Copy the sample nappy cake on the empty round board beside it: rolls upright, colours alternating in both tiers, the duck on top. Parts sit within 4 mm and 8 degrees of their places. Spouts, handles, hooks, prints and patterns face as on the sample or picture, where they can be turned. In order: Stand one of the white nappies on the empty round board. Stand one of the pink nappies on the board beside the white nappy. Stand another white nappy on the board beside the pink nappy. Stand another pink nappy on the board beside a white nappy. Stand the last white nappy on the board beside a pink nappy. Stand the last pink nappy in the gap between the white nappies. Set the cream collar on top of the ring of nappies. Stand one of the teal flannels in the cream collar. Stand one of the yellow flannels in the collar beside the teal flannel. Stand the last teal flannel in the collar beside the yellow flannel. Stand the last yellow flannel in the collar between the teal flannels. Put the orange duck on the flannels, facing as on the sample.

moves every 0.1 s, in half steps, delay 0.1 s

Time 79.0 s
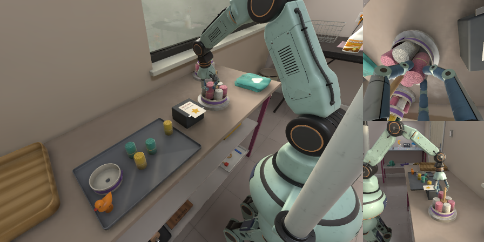C540 R531616460516597520402513516031t500468646i506503644m473516646e559510385

R500530500
R500524500
R501518498
R500512500
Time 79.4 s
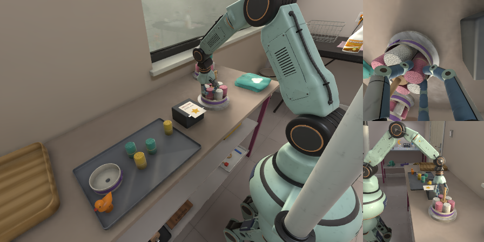C540 R531621460516597520402513516031t500468646i506503644m473516646e558512387

hold
hold
R499502497i496498498m504497499
Rt500502499i499499499m501499499
R497500497t500499500i501500500m499501500
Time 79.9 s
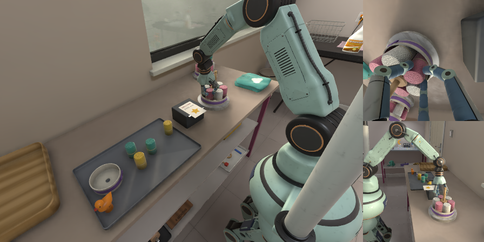C540 R531622460516597521402512516031t500468646i506503644m472516646e558512387

R495500496t500497500i503501500m498501500
R497498497t500495500i505503500m496502500
R499496497t500490500i521512502m491505500
R498488499t500493500i523514502m493504500
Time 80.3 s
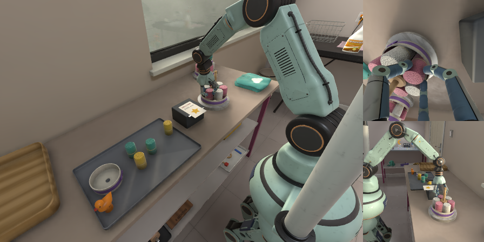C540 R531621459516597520402513516040t500463646i510505644m469518646e558512387

R498480499t500499500i519511502m498501500
R499466497t500504500i510506501m503498500
R496456494m503498500
R489460490500498500500i502502500
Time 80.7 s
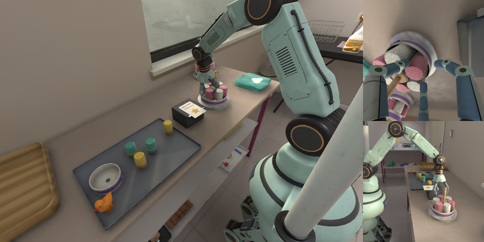C540 R530616459516597521402512516060t500461646i531518646m466520646e559509384

R486472486498496499500i501501500
R491484490498496499500
hold
hold
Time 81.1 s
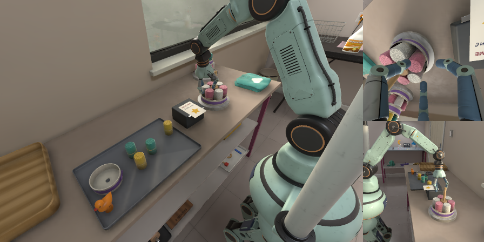C540 R528610456515597520402513513060t500462646i532519646m467519646e560508381

hold
R486496486498494499500t500488500i511506500m490506500
R469492468496488499500t500476500i521512500m479512500
R451496448496482501500t500471500i526515500m474515500
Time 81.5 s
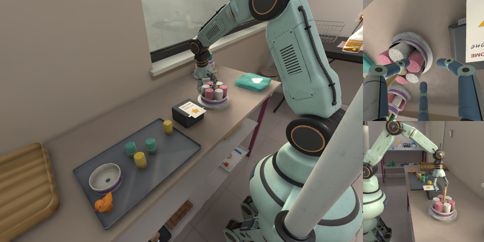C540 R525610453515597520401513509082t500450647i542524647m458524647e559507380

R439502434494476500500
R431504425492472499500
R428506421492470499500
R426506421492470499500t500498500
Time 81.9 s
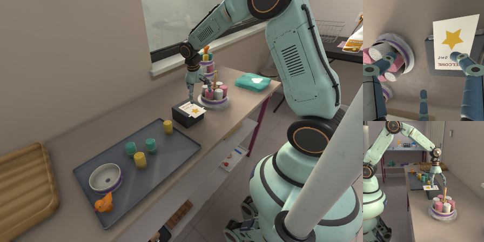C540 R510610437512598518402514488123t500431647i560535647m440535647e555506374

R425506420491470501500t500499500
R425506420493470502500
R425506420493470502500
R425506418493470502500
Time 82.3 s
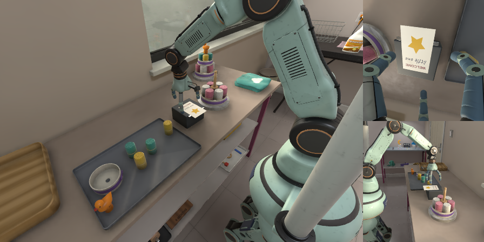C540 R494612419508599515407513465124t500429647i560535647m439535647e549506368

R426508421493470502500
R426508421493470502500
R426506421493470502500
R426506421493470502500
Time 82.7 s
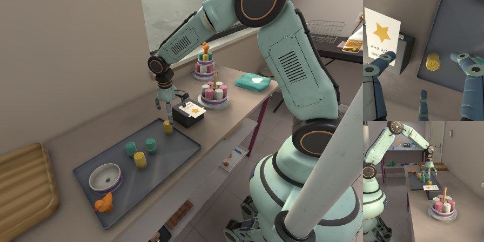C540 R477613402504599512418510444124t500430647i560535647m439535647e542508362

R427506419495470502500
R425506418495470502500
R425506420495470502500
R426508422495470502500
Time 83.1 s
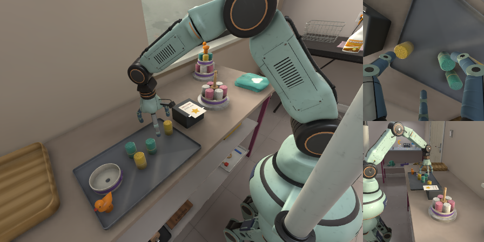C540 R461614384501600509433507426124t500430647i560535647m439535647e533513357

R426508421495470502500
R426508421496470505500
R426506421496470505500
R427506419496470505500
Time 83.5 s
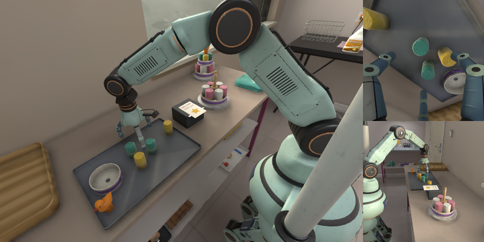C540 R444616366497600506451504413124t500430647i560535647m439535647e524520350

R426508421496470505500
R426508421497470503500
R428506423499470504500
R436506430498472506500
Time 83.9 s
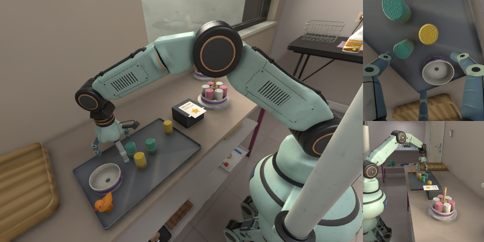C540 R428617348494600504473502404124t500430647i560535647m439535647e514530343

R448506443498478506500
R465504460499486504500
R479502476499492502500
R490500488497496501500
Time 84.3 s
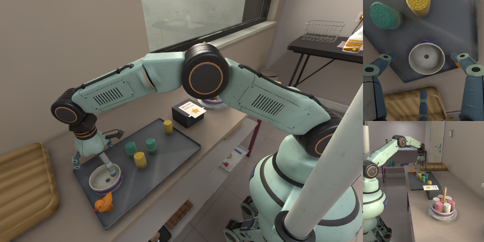C540 R420618339492600502485501401124t500430647i560535647m439535647e509538339

hold
R499500502
hold
R500504500
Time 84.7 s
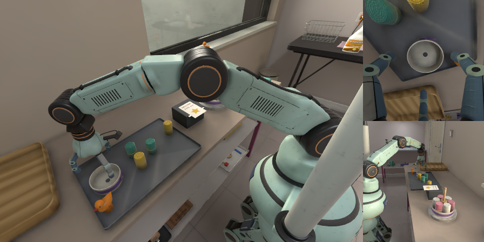C540 R419618338491600501485500401124t500430647i560535647m439535647e509539339

R498518499
R498534499
R497552497
R495564496
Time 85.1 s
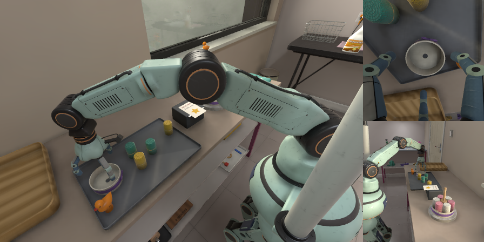C540 R419625338491600501485500401124t500430647i560535647m439535647e507542338

R497562497
R500552500
R502536501
R502524501
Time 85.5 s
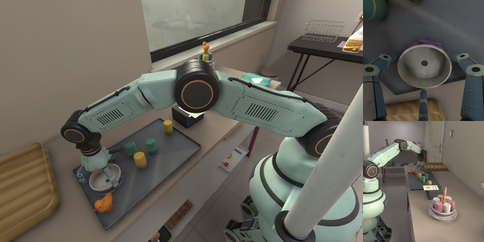C540 R418636338492600501485500401124t500430647i560535647m439535647e505546338

R500512500
hold
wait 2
Rt500506500i496498500m505497500
hold
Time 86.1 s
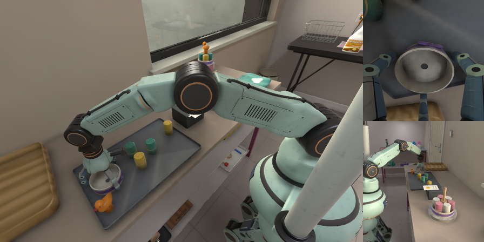C540 R418638338491600501485500401121t500431647i560534647m440534647e505547338

Ri496498500
Rt500502500i496498500m505497500
Ri496498500m505497500
Rt500498500i499499500m502499500
Rt500502501i494497501m506497501
Rt500506501i489494501m511494501
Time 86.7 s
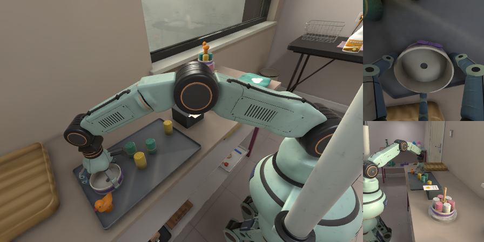C540 R418638338491600501485500401112t500435647i556531647m445531646e505547338

Rt500509501i486493501m513493501
hold
R500494500
R500484500i488494501
R502464501
R504442506
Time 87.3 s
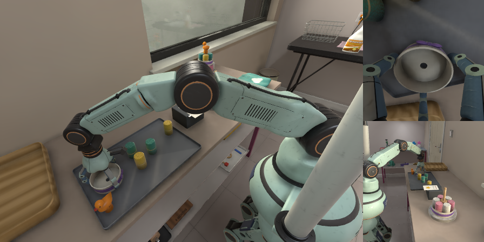C540 R418635338491600501485500401110t500436647i555531647m446530647e506545338

R517426519500504500500
R533418537500508500500
R550426556501512498500
R562442569501514498500
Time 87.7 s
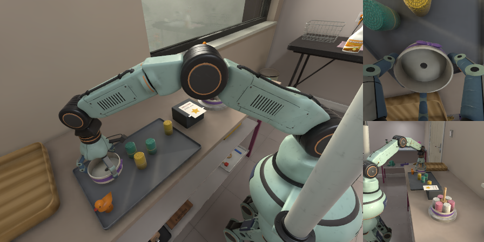C540 R424619344491600501481500402110t500436647i555531647m446530647e513531342

R567458575501514498500
R570468578500514500500
R572474579501516498500
R574476579501516498500
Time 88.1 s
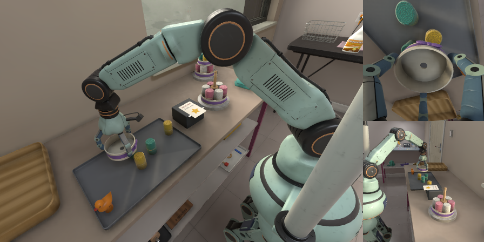C540 R439611360491600502470500404110t500436647i555531647m446530647e526518350

R574478579501514498500
R574478579499514497500
R573478581501516498500
R573478581501516498500
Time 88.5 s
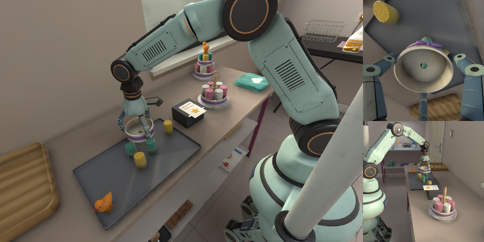C540 R455606378492600503460499409110t500436647i555531647m446530647e538509356

R574478579501516498500
R574478579500514500500
R573478581500514500500
R573478581501516498500
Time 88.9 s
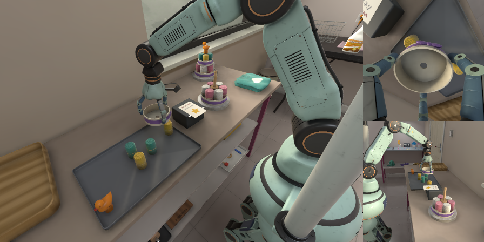C540 R472601396492600504449499414110t500436647i555531647m446530647e548503360

R574480579501516498500
R574478579501514498500
R572478579501514498500
R574478579501516498500
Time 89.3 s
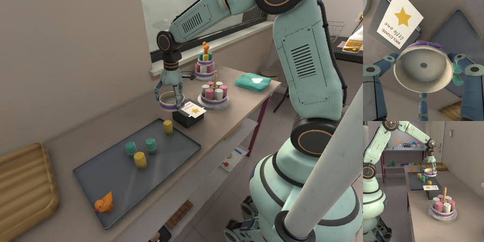C540 R488596413493600504440499420110t500436647i555531647m446530647e556501364

R574480579501516498500
R574480579502514501500
R573478581502514501500
R573478581501516498500
